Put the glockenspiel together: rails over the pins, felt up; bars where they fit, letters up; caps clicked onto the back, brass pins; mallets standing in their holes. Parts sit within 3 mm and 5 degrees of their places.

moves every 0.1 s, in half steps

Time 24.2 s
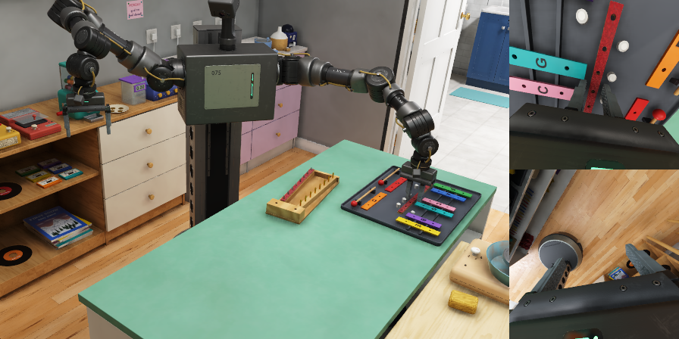C526 R377670645500600500405500469110e351586701 L650727665500600500420500560029e619639716

L500500500
L500500500500500500471
hold
L500500500
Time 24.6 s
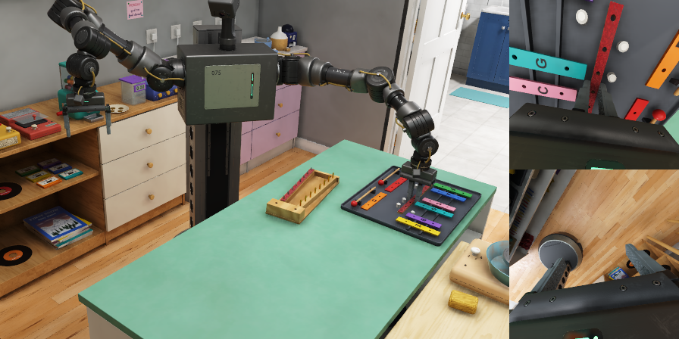C526 R377670645500600500405500469110e351586701 L650727665500600500420500560016e619639716

hold
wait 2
L500480500
L498456501
L496422500
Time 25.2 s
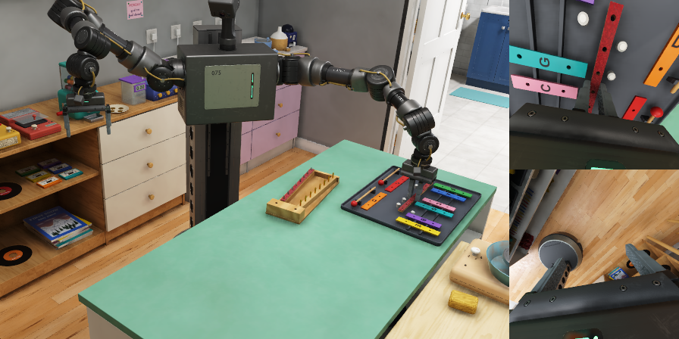C526 R377670645500600500405500469110e351586701 L650725665500600500420500560016e619636716

L484404500
L452406497
L418428494501498502500
L392460493501496502500
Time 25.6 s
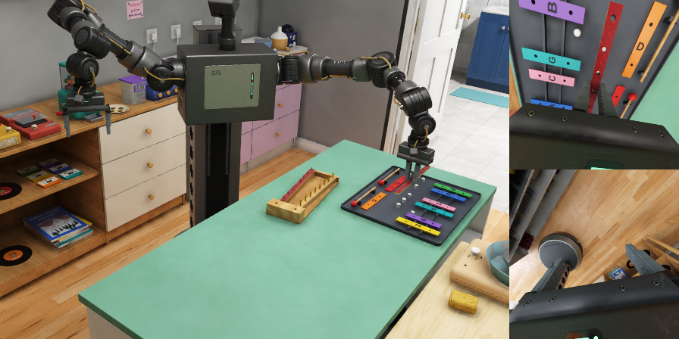C526 R377670645500600500405500469110e351586701 L642707664500600500420501560016e620625721

L380486493501496502500e501474513
L375498491500496500500e494476501
L372500490500496500500e485472490
L370500491501496502500e482482480
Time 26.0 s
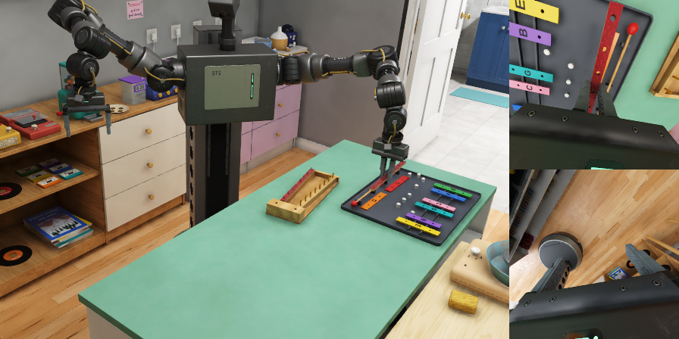C526 R377670645500600500405500469110e351586701 L619705663501600500418501558016e619620722

L370502491501496502500e478488473
L373502492501496502500
L372502490501496502500e463484459
L372500490501496502500e456480456
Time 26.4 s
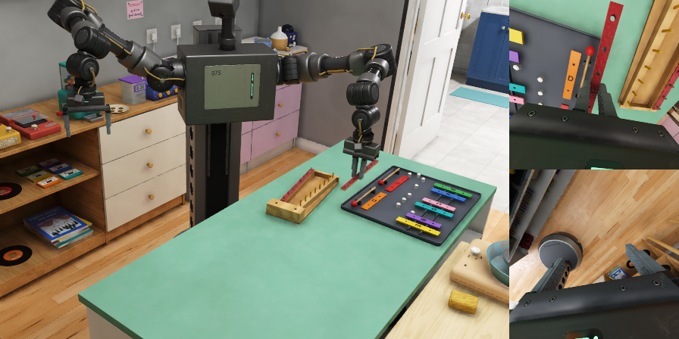C526 R377670645500600500405500469110e351586701 L594705661501600500417500555016e614617716

L375500491498496501500e450480453
L375500491498496501500
L382504492
L406522494501498502500
